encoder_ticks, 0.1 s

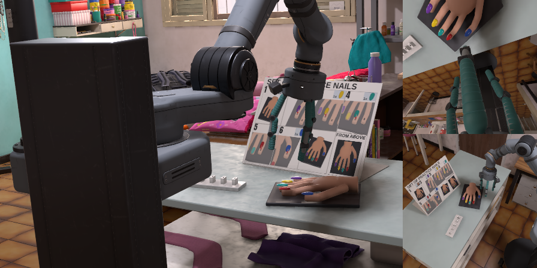R joints 39 -38 39 100 1 53 -45, 550 -49 166, -7 18 -98, 33 -92 -19, 90. Torso joints 852. Base. Camera -831 -757 577, 79 56 -23, 57 -82 -7
2487,1616,2494,3187,2054,2654,1533,90,852,0,0,2048

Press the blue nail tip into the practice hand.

2488,1617,2495,3187,2055,2654,1531,126,852,0,0,2048
